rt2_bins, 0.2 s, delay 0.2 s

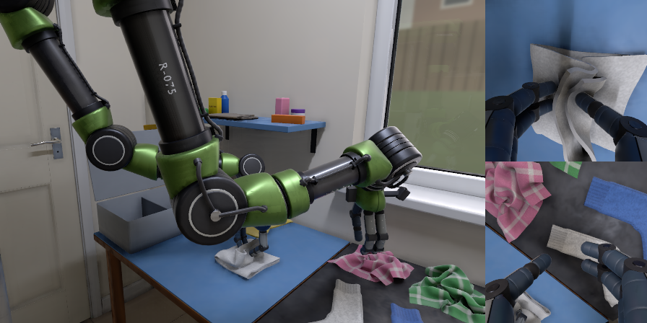R 526 -390 147, 9 0 -100, -70 -71 -7, 35, tips 0 -26 146, 12 26 147, -12 25 147. L 486 -87 37, 3 30 -95, -7 -95 -30, 21, tips 0 19 144, 12 -19 146, -12 -19 146. Base. Camera -126 -588 467, 74 64 -22, 65 -76 1

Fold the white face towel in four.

0 128 128 128 128 128 128 185 128 128 128 128 128 128 128 128 128 128 123 129 120 127 127 125 128 137 127 128 122 128 128 122 128 128 128 128
